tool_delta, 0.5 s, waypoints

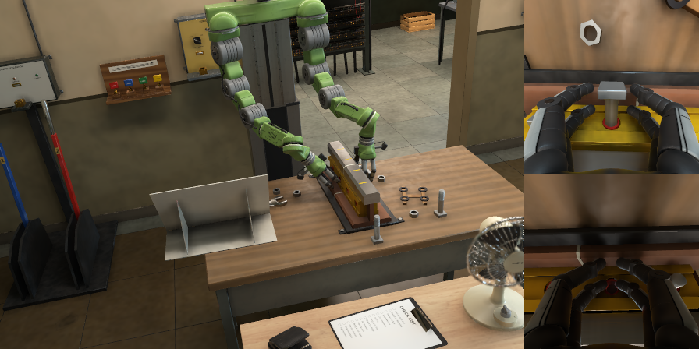R 177 1039 1758, 61 79 10, -17 0 99, 14, tips 18 -15 147, 18 15 147, -18 14 146, -18 -15 147. L 309 1034 1779, -7 100 0, 16 1 -99, 51, tips 19 33 147, 18 -33 146, -18 -33 146, -18 32 146. Base. Camera 1099, -6 48 87, 99 12 0

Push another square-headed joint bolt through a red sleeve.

R500500501500500500501t500500500i500500500m500500501r500500500 L539500508498438500501t500500500i500499500m500500501r500501500 B500500500
